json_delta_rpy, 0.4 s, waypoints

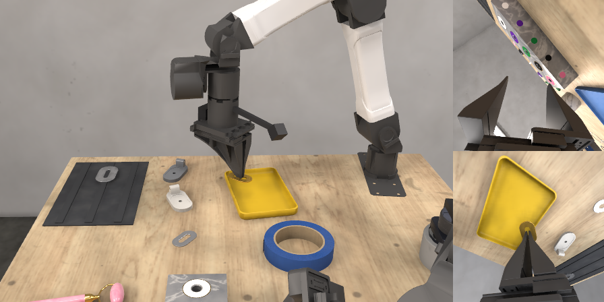R 350 -167 57, 3 -1 -100, 53 85 0, 3. L 276 334 118, 87 -25 -42, -9 76 -64, 75. Camera 296 692 504, 8 -90 -42, -100 -9 0

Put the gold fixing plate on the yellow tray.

{"right": {"position": {"x": -35.9, "y": -12.3, "z": -19.6}, "rotation": {"roll": 0.0, "pitch": 0.4, "yaw": 10.1}, "grip": 0.05}}
